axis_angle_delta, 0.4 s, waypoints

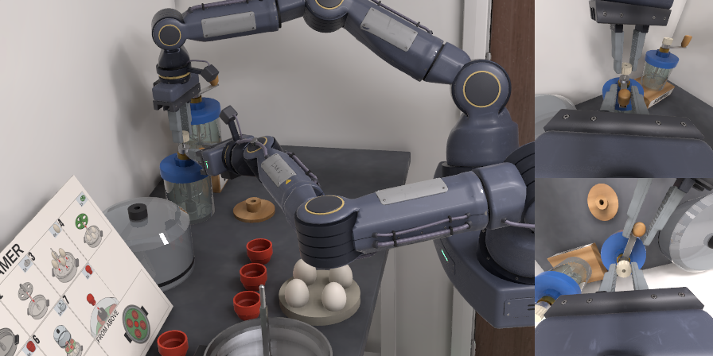R 653 -281 192, 0 0 -100, 45 89 0, 26. L 614 -230 173, 59 -77 -25, -79 -61 0, 24. Base. Camera 479 1388 951, 0 -89 -47, -100 3 -7

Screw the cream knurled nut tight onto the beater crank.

right position: 0.0 -0.1 -0.7; rotation: 1.00 -0.08 0.00 0.5; gripper: 0.0
left position: 0.0 0.0 0.0; rotation: -0.67 -0.71 0.20 0.1
base: 0.0 0.0 0.0
